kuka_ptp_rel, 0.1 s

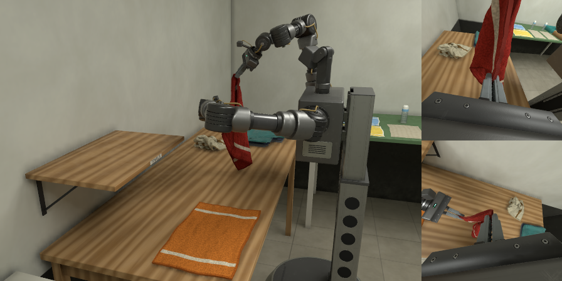R joints 166 3 -112 104 -70 32 -22, 456 -61 525, 64 -13 -76, 31 -86 41, 4. L joints 104 40 -102 110 -19 31 82, 484 31 303, -14 -89 -44, -98 18 -5, 4. Torso joints 694. Base. Camera -24 1668 765, 32 -89 -31, -94 -34 -2

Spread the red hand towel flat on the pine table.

R: PTP_REL {A1 -0.15, A2 0.27, A3 0.13, A4 0.07, A5 -0.23, A6 -0.18, A7 1.80}
R: GRIP(2.5)
L: PTP_REL {A1 2.23, A2 0.88, A3 -0.15, A4 1.43, A5 -2.19, A6 -1.17, A7 0.27}
L: GRIP(5.2)
